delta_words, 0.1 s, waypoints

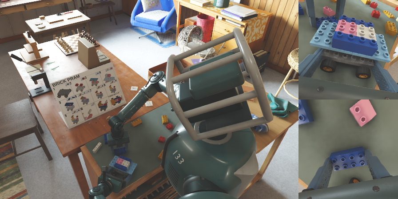R -170 1020 798, 0 100 0, 97 0 25, 63. L -152 1016 655, 37 44 82, 91 -1 -41, 95. Base. Camera 1055, -1 64 77, 100 1 0

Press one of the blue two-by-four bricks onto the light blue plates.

R left 10 up 27 near 10 ccw 6 close 9 L down 2 tipleft 1 close 12 B500500500
